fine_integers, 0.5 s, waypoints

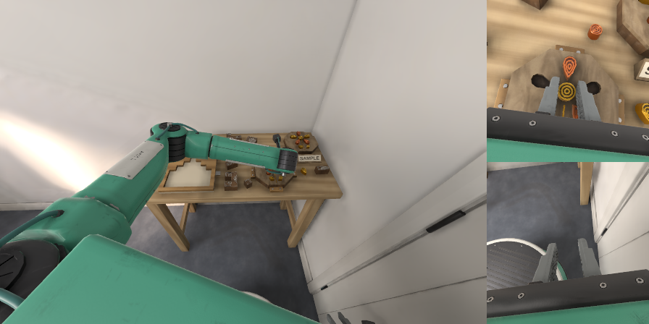R 256 -264 627, 59 26 -76, 43 -90 2, 30. L 693 61 857, 64 22 -74, 32 -95 -1, 25. Base. Head 18 45. Camera 130 25 1417, 67 22 -71, 31 -95 0
25646,-26358,62701,-27581,-6324,-10185,2962,69296,6076,85667,-27799,-4542,-10753,2471,0,0,0,3119,7900

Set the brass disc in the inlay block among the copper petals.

25663,-26353,62695,-27589,-6334,-10193,2962,69231,6090,85141,-27807,-4539,-10757,3967,6,-4,0,3100,7879
